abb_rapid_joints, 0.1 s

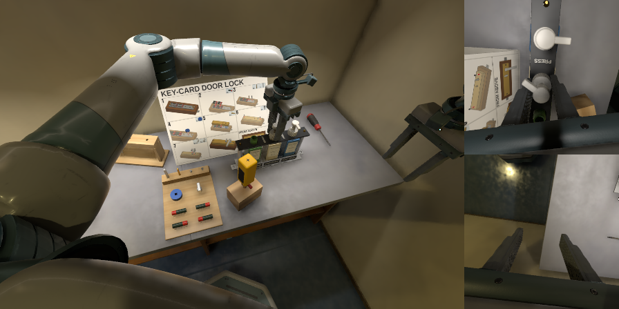R joints 90 55 -86 110 -89 93 -69, 569 -320 219, 0 0 -100, 84 55 0, 68. L joints 89 17 -94 85 89 -85 -157, 648 35 158, 0 0 -100, -71 -71 0, 33. Torso joints 763. Base. Camera 127 22 662, 59 20 -78, 31 -95 0
T_ROB_R: MoveAbsJ [89.7,55.3,-86.0,109.5,-89.1,93.3,-69.1], vmax, fine, tool0;
T_ROB_R: g_MoveTo 67.9;
T_ROB_L: MoveAbsJ [88.7,17.3,-94.2,85.3,89.0,-85.2,-156.8], vmax, fine, tool0;
T_ROB_L: g_MoveTo 32.7;
Set_torso [762.8];
Set_base [0.0,0.0,0.0];

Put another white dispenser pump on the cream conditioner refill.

T_ROB_R: MoveAbsJ [89.7,55.2,-86.0,109.4,-89.1,93.3,-69.1], vmax, fine, tool0;
T_ROB_L: MoveAbsJ [88.2,17.5,-94.0,85.5,88.7,-84.7,-164.3], vmax, fine, tool0;
T_ROB_L: g_MoveTo 24.3;
Set_base [0.1,0.0,0.0];
